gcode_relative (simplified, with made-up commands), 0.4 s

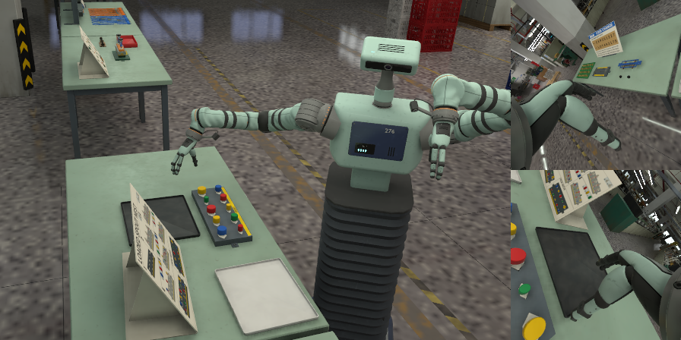R 91 -692 160, 0 0 -100, 86 -51 0, 81, tips 12 -11 103, 18 89 104, 4 90 105. L 522 120 485, 0 0 -100, -100 0 0, 81, tips 13 10 103, 18 -89 104, 3 -90 105. Base. Camera 1806 -103 1056, -88 -16 -44, -20 98 4

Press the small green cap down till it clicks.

T1 G91 G1 X6.3 Y-55.5 Z11.3
T2 G91 G1 X0.5 Y-0.3 Z0.0
